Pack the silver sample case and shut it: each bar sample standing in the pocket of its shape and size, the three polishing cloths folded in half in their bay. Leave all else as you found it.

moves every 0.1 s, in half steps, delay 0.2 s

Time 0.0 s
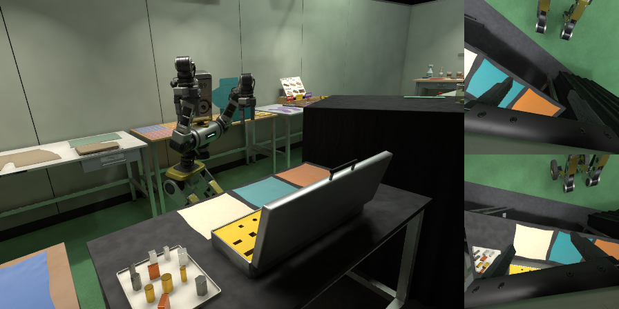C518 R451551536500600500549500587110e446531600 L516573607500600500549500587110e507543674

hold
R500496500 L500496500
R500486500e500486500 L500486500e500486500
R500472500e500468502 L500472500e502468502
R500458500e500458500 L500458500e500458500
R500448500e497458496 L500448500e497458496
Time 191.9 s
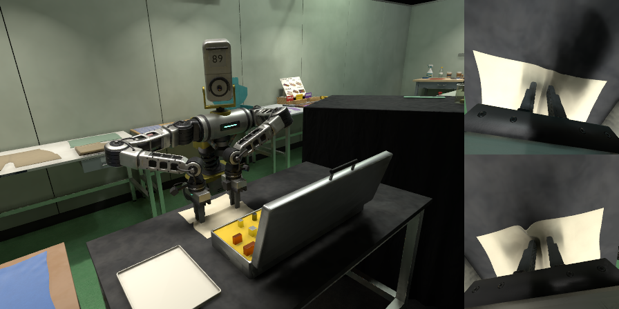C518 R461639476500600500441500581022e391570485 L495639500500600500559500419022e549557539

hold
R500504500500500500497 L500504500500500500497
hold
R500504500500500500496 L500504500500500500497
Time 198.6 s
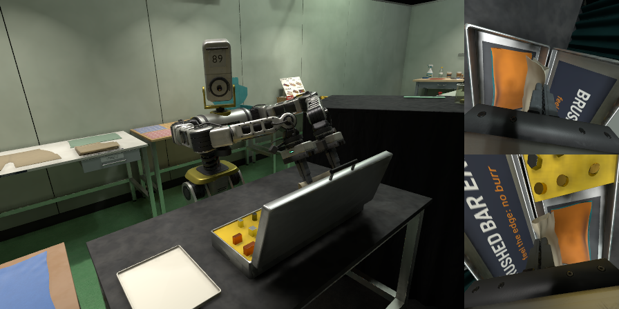C518 R559598457528588463447547571002e472559473 L592598482528588463552453429002e589547573

R510524483 L512522483
R510522487498500498500 L510524487498500498500
R507516489 L509516491
R505512493498500500500 L505510495
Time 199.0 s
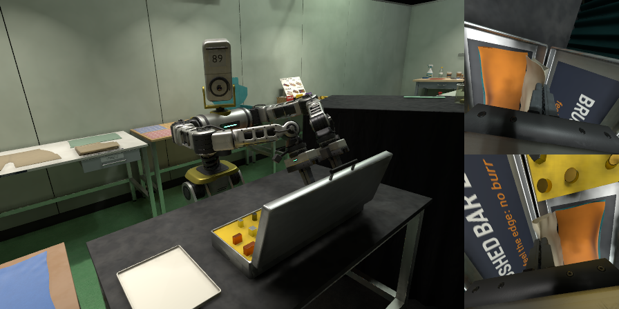C518 R562604453529587461448549570002e474561474 L595604478529587461552451430002e588549571

R500506496 L502504496
hold
L500500500498500500500
hold
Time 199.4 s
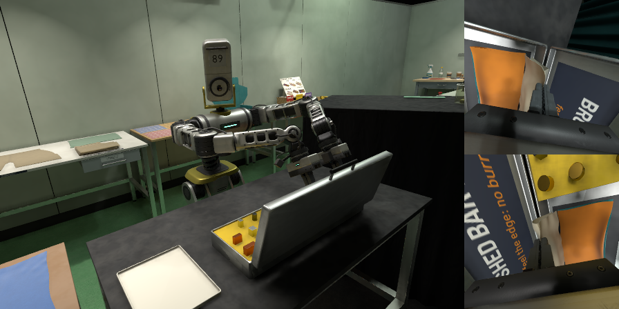C518 R563607451530587460448550569002e475563474 L596607476530587460551450430002e588551569

hold
hold
hold
hold
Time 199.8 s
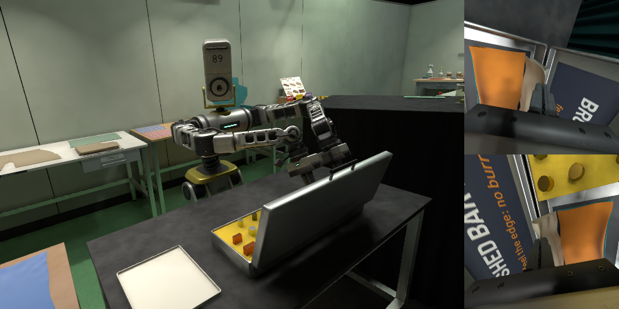C518 R563607451530587460448550569002e474563474 L596607476530586459551450431002e588551570

hold
hold
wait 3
R498506504 L498504504502498500500
R495510507502500500500 L495510509
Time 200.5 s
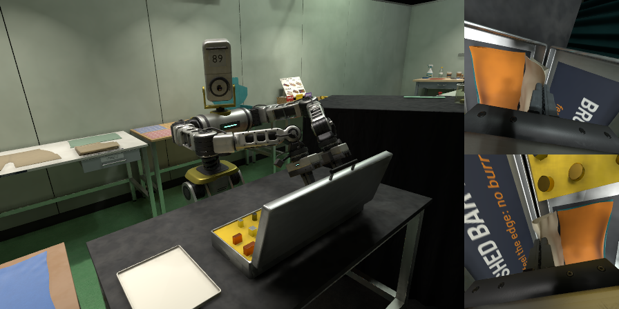C518 R563607451530587460448550569002e474563474 L596607476530586459551450431002e588551570

R490516513504500502500 L490518513504500502500
R488520517504500502500 L488522517
R486524518504500502500 L487522521504500502500
R483522520503500504500 L485520520504500502500
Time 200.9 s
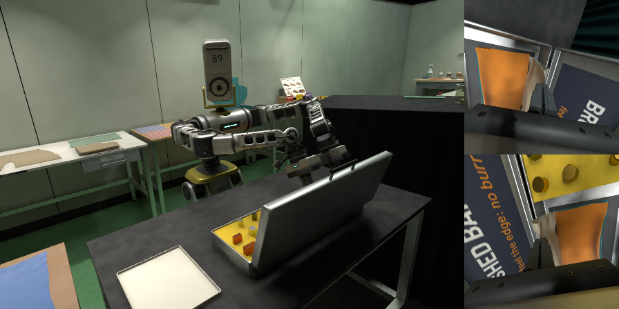C518 R561609453529588462448548570002e474564474 L595610478529587461552452430002e589552570

R483520520503500504500 L485520520506500503500
R485520520504500502500 L485522520506500503500
R485520520504500502500 L485522522504500502500
R485520520504500502500 L485520520504500502500
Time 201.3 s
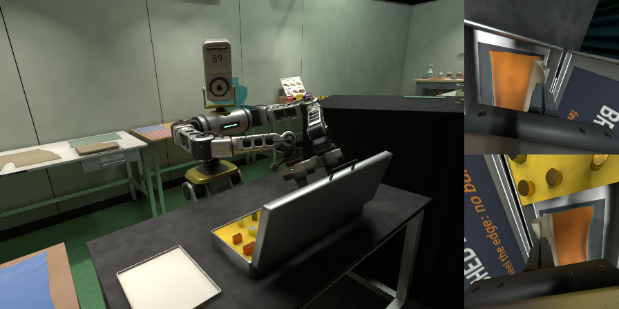C518 R558614458527589464447545572002e472566473 L591614482527589464553455428002e590553572

R484522518504500502500 L485520520503500504500e503498506
R484522518504500502500 L486522518503500504500
R486522518503500504500 L488520519504500502500
R486522518503500504500 L487524521504500502500
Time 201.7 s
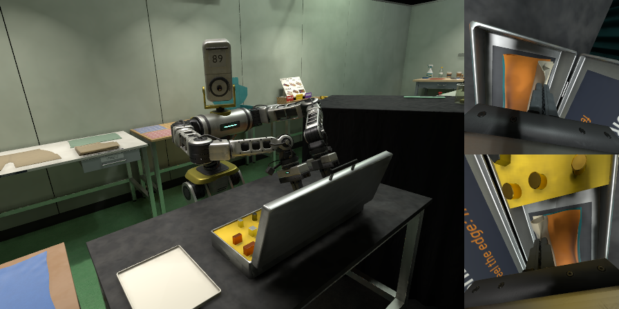C518 R555619462526591466446542573002e469568472 L588619487525591466554458427002e591554574

R486524518504500502500 L488524519504500502500
R486524516504500502500e492502497 L488522519506500503500
R486524516503500504500e498504500 L486522518506500503500
R486522518503500504500e498510500 L488524519504500502500
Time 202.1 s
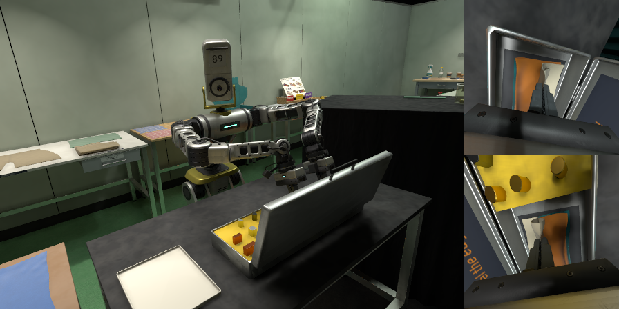C518 R552624466524592469445539574002e468570471 L585624491523592469555461426002e592555575

R486522518504500502500e496512500 L488524519504500502500
R486524518506500503500e492508497 L486524518504500502500
R488518517e494504497 L488518517504500502500
R488516515502500502500e500508500 L490516515504500502500
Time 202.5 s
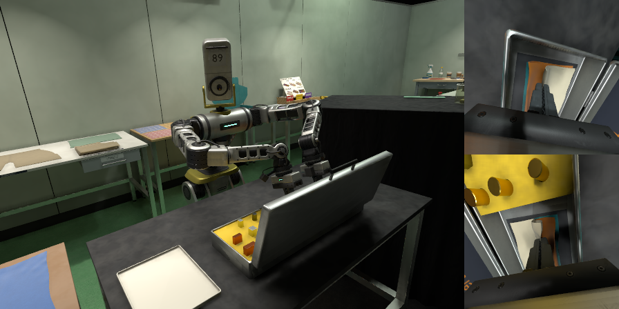C518 R549628470522593472444536575002e467572471 L582629495521593471556464425002e593556576

R493510509502500502500 L493508511
R493510507 L493510509502500500500
hold
hold
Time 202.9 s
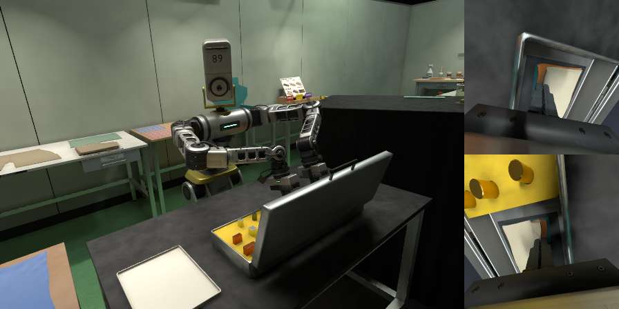C518 R547632473520594473443533575002e466573471 L580632498520594473556466424002e594557577

hold
R500500500
hold
R500500500500500502516 L500500500500500502516
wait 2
L500500500
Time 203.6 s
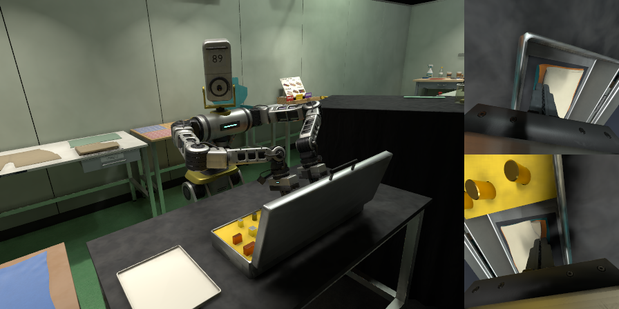C518 R546632473520594474443533575005e466574471 L580632498519594473556467424005e594558577

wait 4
R500494502 L498492502
R498488504 L498484504
R495478505502502500500 L495476505502500500500
R495474505 L495470507
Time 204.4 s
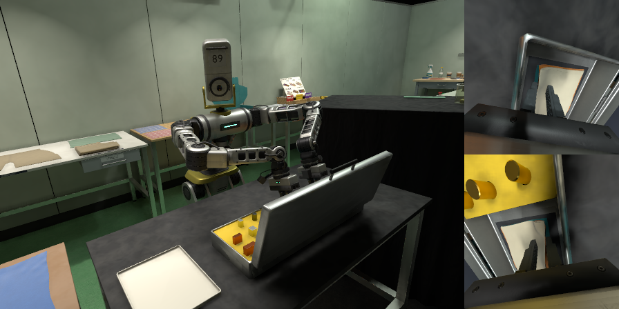C518 R547632473519594474443533575018e466573471 L580632498519595474556467424018e594558577

R495472505 L493466507
R493472507 L493468509
R493472507502500500500 L495466509
R495470507 L493462509500498500503
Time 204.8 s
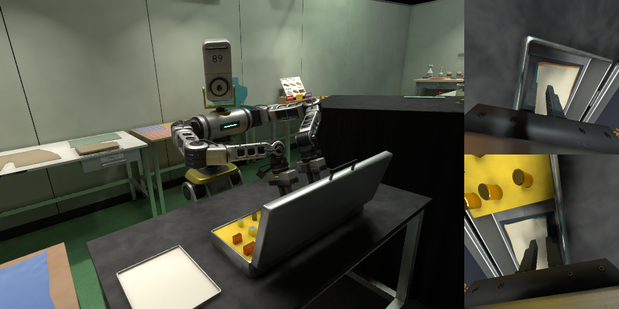C518 R546627475519595474444532576018e465571470 L579626500519595474556468424018e594555579

R495466509500500500500 L493452511498500498500e498470514
R493460509496500500503 L490444515495500495504
R493452509494500497500 L489446525495500495500
R493446505493500495503 L490458535496500498504
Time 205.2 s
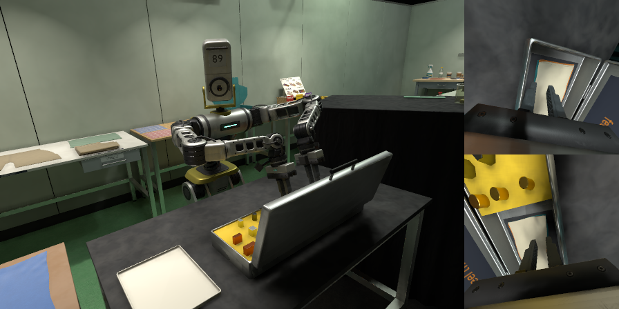C518 R544620476519595475444532576018e464568470 L577617502520594474556467424021e594550581

R501444492491500493500 L491472543502500502500
R511440475487500490500e490468499 L490484549503500504504
R519442460485500488500e496466502 L490490551505500505500
R522446452483500488500 L492490551506500503503
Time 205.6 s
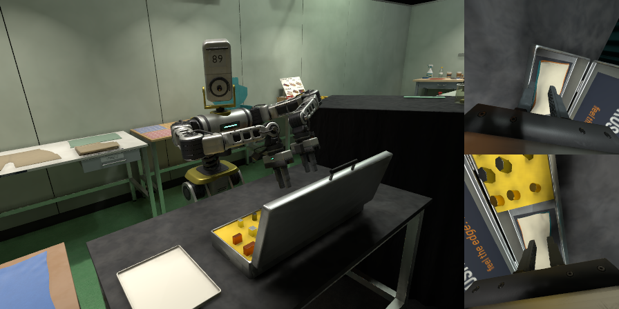C518 R543609477523592469445538574023e463563469 L575608509521593471556464425028e595545589

R524446449483500488500 L492490549506500503500
R524444449483500488503 L492492551505500505504
R524446449485500488500 L490492551505500505500
R524446449485500488500 L492490551506500503503e501492538
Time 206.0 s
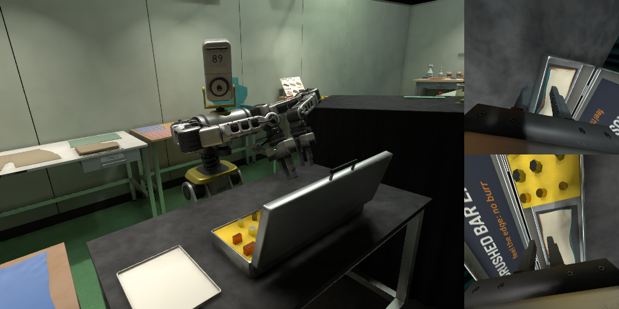C518 R548596467531586459449551569023e462557470 L573605520519595475557468424035e597544597

R524446449483500488500 L490490551506500503500
R524444449483500488503 L490490551505500505504
R524444449483500488500 L492490551505500505500
R522444448483500488500 L492490551505500505503
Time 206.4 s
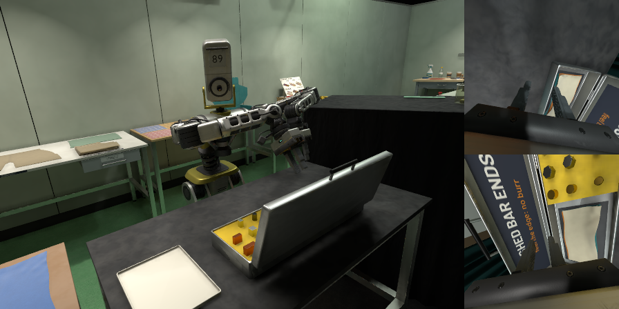C518 R554583455539576448455564562029e463553471 L570603533516596479558473423046e598544608

R522444448483500488500 L492492551506500503500
R524446449483500488500 L490492551506500503504
R528458451485500490500 L492490551505500505500
R528472451489500491500e517492508 L492490551505500505503
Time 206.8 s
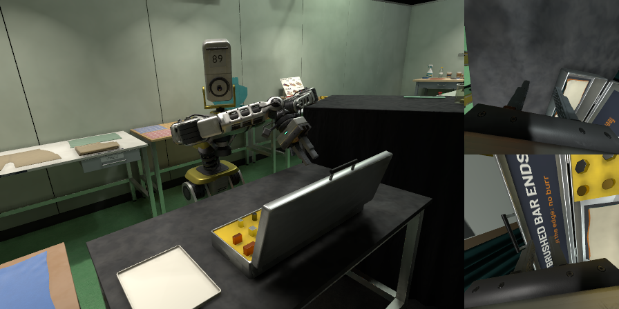C518 R558572445544567441460574554029e464551471 L569601543513597482558477422049e598545615

R528486455491500493500 L492490551506500503500
R525498461493500495500 L490490549506500503503
R524506467 L490492545505500505500
R521506472496500498500 L493494539
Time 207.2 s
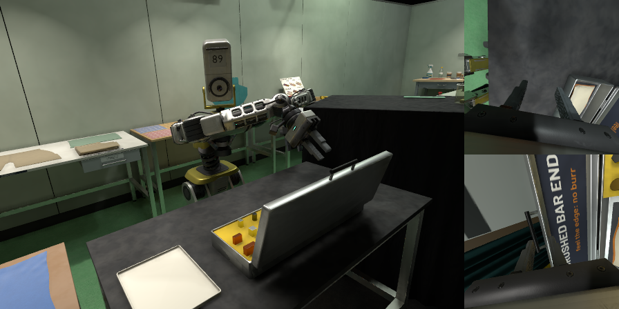C518 R564565434548559435465581548029e468549473 L567599554511598485559482421056e598547624

R517504480 L496496530504500502500e493502523
R510502485 L498496520
R505502493 L497498510
hold
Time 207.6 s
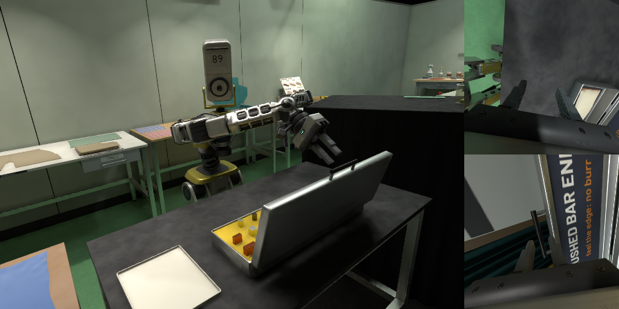C518 R569566428549557434466582545029e472551475 L565597562509599488559485421059e596549631

hold
hold
hold
R503502494
R507508489
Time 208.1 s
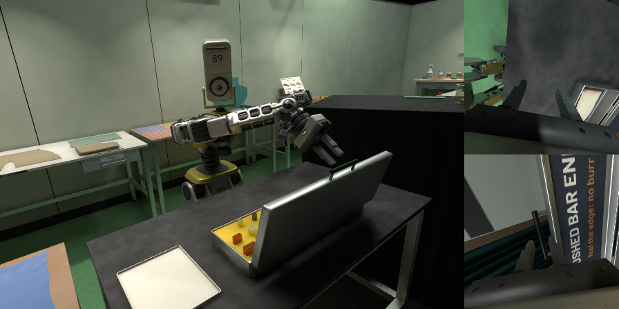C518 R569567427549556434466583545029e473551475 L565597564508599488559486421059e596549632

R512514485
R514516482498500500500
R514516482
R512516483
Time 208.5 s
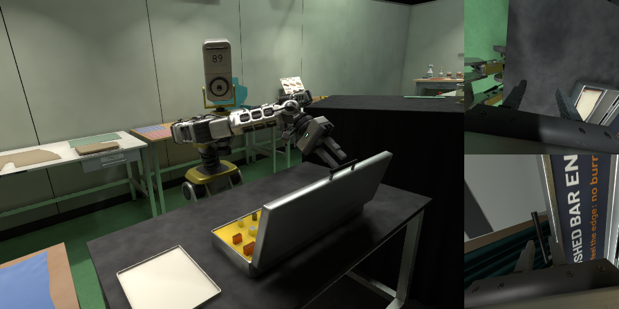C518 R571569424549556434466583545029e475552476 L565597564508599488559486421059e596549632

R510512487
R509508491
R507506493
R505506495
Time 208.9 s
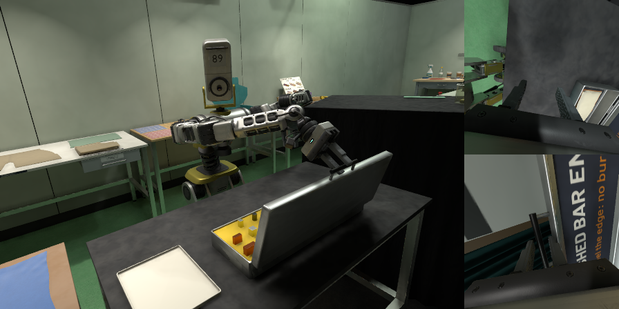C518 R574572421549556433466583545029e478554477 L565597564508599488559486421059e596549632

hold
hold
R500504498500500500480
hold
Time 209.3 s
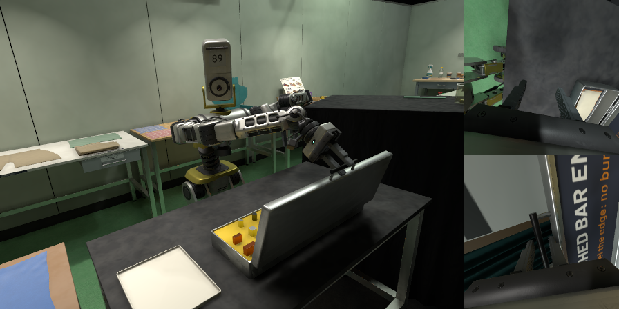C518 R575572420549556433467583545028e480555478 L565597564508599488559486421059e596549632

hold
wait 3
R495502505
R488498513
R481494524502500500500
